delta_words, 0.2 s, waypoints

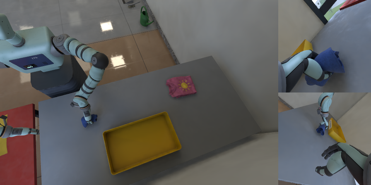R -627 865 84, 1 100 0, 100 -1 -3, 34, tips 12 16 104, 18 62 105, 4 63 105. L -316 961 184, 1 100 -3, -34 3 94, 18, tips 13 -25 104, 18 -55 105, 3 -57 105. Base. Camera 998, 4 92 39, 100 -4 0

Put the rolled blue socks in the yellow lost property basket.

R away 1 tipaway 0 open 1t500500500i500499500m500500500 L up 37 tipaway 0 close 2t500501500i500501500m500502499 B500500500
